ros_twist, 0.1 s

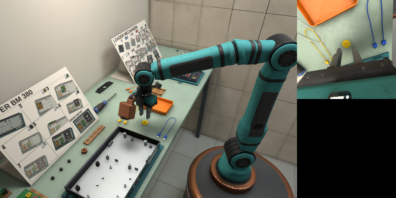R 377 407 906, 0 0 -100, -96 -28 0, 31. Base. Camera -303 898 1613, 64 -49 -59, -60 -80 0

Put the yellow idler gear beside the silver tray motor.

twist: {linear: {x: 0.001, y: 0.000, z: -0.071}, angular: {x: -0.02, y: 0.01, z: 0.00}}
gripper: {position: 0.024}
cmd_vel: {linear: {x: 0.000, y: 0.000}, angular: {z: 0.00}}
